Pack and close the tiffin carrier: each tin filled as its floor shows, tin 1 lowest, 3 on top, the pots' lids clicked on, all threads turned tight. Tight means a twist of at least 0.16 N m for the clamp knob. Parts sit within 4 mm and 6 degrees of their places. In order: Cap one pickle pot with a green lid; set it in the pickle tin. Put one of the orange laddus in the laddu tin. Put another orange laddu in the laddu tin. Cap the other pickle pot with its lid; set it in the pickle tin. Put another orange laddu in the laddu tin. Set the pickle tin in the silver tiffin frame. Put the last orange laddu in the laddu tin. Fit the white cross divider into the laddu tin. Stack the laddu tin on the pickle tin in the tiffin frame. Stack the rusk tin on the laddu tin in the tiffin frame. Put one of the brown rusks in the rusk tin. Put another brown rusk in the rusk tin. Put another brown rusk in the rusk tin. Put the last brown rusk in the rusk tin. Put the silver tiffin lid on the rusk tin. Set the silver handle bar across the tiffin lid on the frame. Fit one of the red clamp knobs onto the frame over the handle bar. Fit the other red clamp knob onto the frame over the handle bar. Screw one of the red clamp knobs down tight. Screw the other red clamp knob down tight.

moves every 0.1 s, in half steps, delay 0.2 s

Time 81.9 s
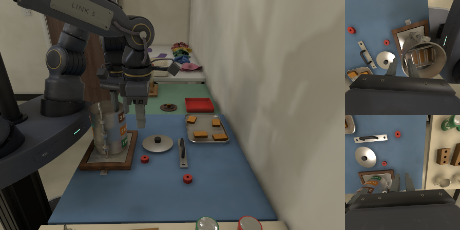C527 R478568377500600500503500400014e414477344 L456575416500600499405501532042e431469474

L515468508500486500500
L530492514500474500500
L551514521500458500500
L571528530500446500500
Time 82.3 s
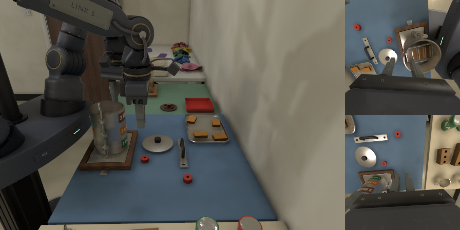C527 R478568377500600500503500400014e414477344 L461569418500600499402501519043e428468477

L592536538500434500500
L609540545500424500500
L614544547500418500500e564534490
L614548547502416499500e568540489
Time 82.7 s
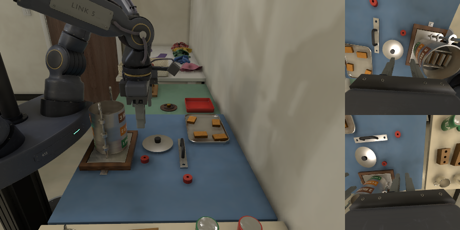C527 R478568377500600500503500400014e414477344 L478576425500600499403500475043e437472475

L612554546502418499500
L609560545500416500500
L601566541499418498500
L597572540501420497500
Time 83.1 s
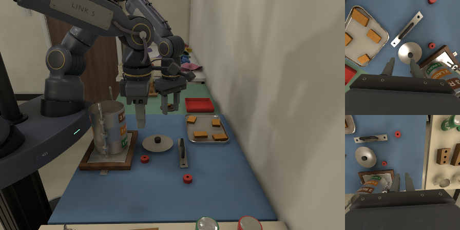C527 R478568377500600500503500400014e414477344 L503588436499600500435499424043e452482472

L584568534502430499500
L572562529500438500500
L555548522499450498500
L543538516499460498500
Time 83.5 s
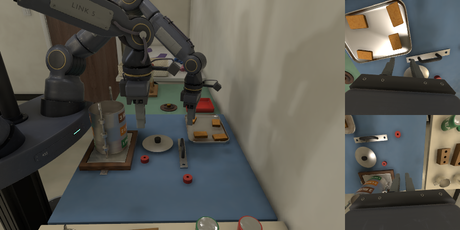C527 R478568377500600500503500400014e414477344 L521603444499600500483500402043e465495467

L528524510499474498500
L516514505499484498500
L507504502
hold
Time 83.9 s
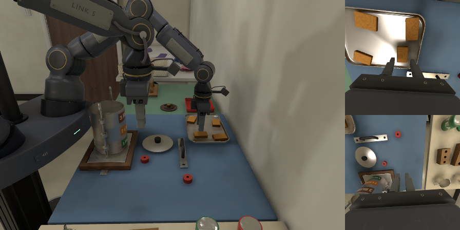C527 R478568377500600500503500400014e413477344 L528609446500600500505500400043e470502466

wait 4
L499496498
hold
hold
hold
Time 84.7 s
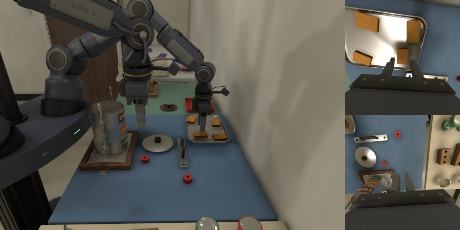C527 R478568377500600500503500400014e414477344 L529609446500600500505500400043e470502465

L497506499
L496516499
L496526501502500499500
L498532501
L500530500
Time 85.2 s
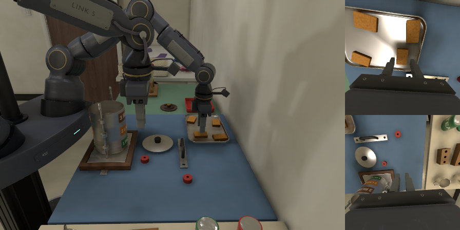C527 R478568377500600500503500400014e414477344 L529612446500600500505500400043e471504465

L498526501
L498516501
L497510499
hold
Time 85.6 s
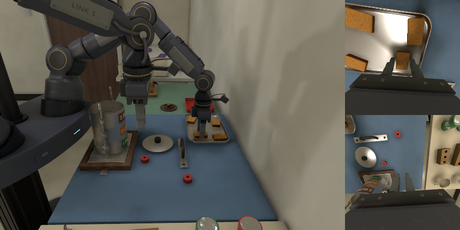C527 R478568377500600500503500400014e414477344 L529618446500600500505500400043e473507464

hold
hold
L498498501500500500497
L498498501500500500496
hold
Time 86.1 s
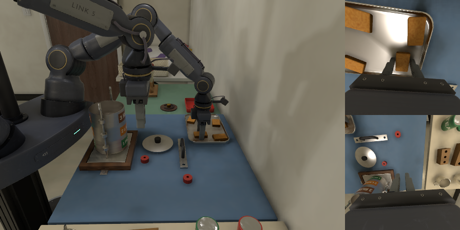C527 R478568377500600500503500400014e414477344 L529619447500600500505500400043e473508464

L497498499
hold
L497498499500500500497
hold
L497498499500500500497
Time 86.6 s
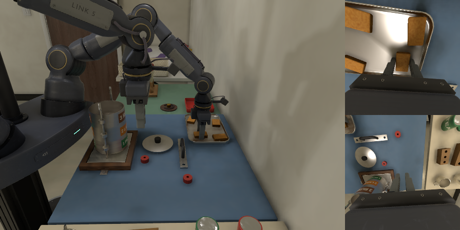C527 R478568377500600500503500400014e414477344 L529619446500600500505500400036e473508464

hold
hold
L498498501500500500496
L498498501500500500508
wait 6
R499496504503494495540 L497486499
R500494513506486492540 L497472499
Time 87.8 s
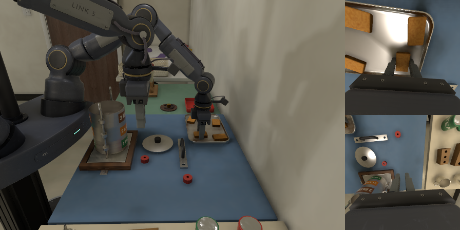C527 R478568377500600500503500400014e414477344 L529619446500600500505500400036e473508464

R501490523510478486540 L492450496496500499500
R502486531515468481540 L483432493490502501500
R503482541519460473528 L462422485480508502500
R503482547522454470500 L440420477466514505500
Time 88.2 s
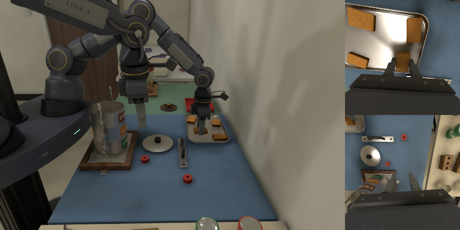C527 R479566383511599510523507403057e410476341 L526608445499600495504495400036e469501467

R505478553525448467500 L423412470454516507500
R505476555527448466500 L416408466450518508500
R503474556527446466500 L411402464447520506500
R499474557527446466500 L409402464446520507500
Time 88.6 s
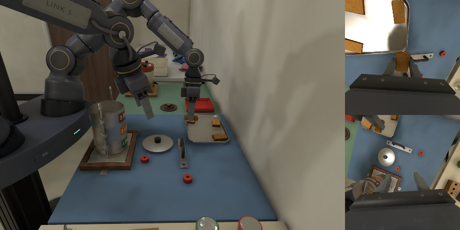C527 R480562393525592532555514418063e406476333 L512592440494595468494468406036e457490482

R498476558526446464500 L412402468446520509500
R499478555525448467500 L421412471452518507500
R500482551522454472500 L431424474458516505500
R502488546520464477500 L444440476468512504500
